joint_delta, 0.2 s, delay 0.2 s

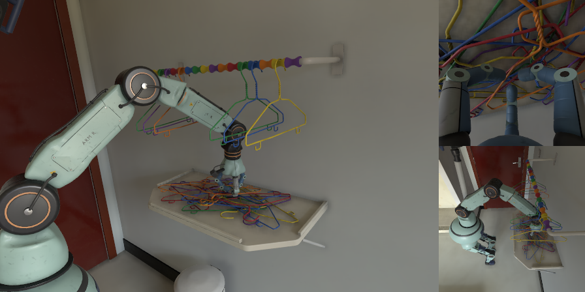R joints 17 37 80 15 53 -76, 560 -136 45, 9 14 -99, 63 76 16, 22, tips 0 -19 133, 16 9 133, -16 10 133. Torso joints 247. Base. Camera -181 -710 490, 74 62 -27, 63 -78 -7

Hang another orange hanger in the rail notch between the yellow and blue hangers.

R499525477499509515501t500500500i500500500m500500500 B500500500
